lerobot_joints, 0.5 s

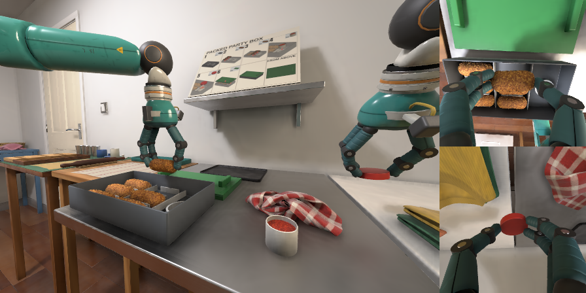R joints 99 58 -54 114 65 -96 -16, 560 -127 97, 44 0 -90, 0 100 0, 38, tips 0 -27 145, 12 29 146, -12 26 147. L joints 94 94 -57 121 -84 89 -39, 455 313 95, 10 3 -99, -2 -100 -4, 66, tips 0 44 145, 12 -39 146, -12 -42 147. Torso joints 370. Base. Head 24 4. Camera 177 37 159, 91 40 -7, 40 -92 0
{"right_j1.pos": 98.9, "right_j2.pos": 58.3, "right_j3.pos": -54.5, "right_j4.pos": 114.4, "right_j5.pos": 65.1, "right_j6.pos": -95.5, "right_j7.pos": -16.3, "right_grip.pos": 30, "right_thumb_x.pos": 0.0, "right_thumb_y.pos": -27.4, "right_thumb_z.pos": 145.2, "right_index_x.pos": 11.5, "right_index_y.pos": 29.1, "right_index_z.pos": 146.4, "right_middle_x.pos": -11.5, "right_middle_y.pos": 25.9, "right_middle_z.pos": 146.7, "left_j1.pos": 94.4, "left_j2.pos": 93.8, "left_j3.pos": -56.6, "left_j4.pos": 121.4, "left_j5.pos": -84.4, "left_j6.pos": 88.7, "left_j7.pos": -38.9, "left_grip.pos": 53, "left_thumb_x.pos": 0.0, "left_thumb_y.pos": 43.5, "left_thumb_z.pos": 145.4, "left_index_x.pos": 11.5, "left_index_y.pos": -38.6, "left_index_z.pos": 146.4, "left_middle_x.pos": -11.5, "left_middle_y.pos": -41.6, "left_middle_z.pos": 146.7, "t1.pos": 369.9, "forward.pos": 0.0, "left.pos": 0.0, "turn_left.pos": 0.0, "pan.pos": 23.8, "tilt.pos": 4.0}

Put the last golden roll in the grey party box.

{"right_j1.pos": 98.9, "right_j2.pos": 58.3, "right_j3.pos": -54.5, "right_j4.pos": 114.4, "right_j5.pos": 65.1, "right_j6.pos": -95.5, "right_j7.pos": -16.3, "right_grip.pos": 18, "right_thumb_x.pos": 0.0, "right_thumb_y.pos": -11.7, "right_thumb_z.pos": 140.8, "right_index_x.pos": 11.5, "right_index_y.pos": 13.3, "right_index_z.pos": 142.4, "right_middle_x.pos": -11.5, "right_middle_y.pos": 12.4, "right_middle_z.pos": 142.7, "left_j1.pos": 89.9, "left_j2.pos": 93.8, "left_j3.pos": -58.2, "left_j4.pos": 122.6, "left_j5.pos": -88.4, "left_j6.pos": 84.0, "left_j7.pos": -38.1, "left_grip.pos": 41, "left_thumb_x.pos": 0.0, "left_thumb_y.pos": 38.1, "left_thumb_z.pos": 145.2, "left_index_x.pos": 11.5, "left_index_y.pos": -35.3, "left_index_z.pos": 146.0, "left_middle_x.pos": -11.5, "left_middle_y.pos": -37.0, "left_middle_z.pos": 146.3, "t1.pos": 369.9, "forward.pos": 0.0, "left.pos": 0.0, "turn_left.pos": 0.0, "pan.pos": 23.8, "tilt.pos": 4.0}
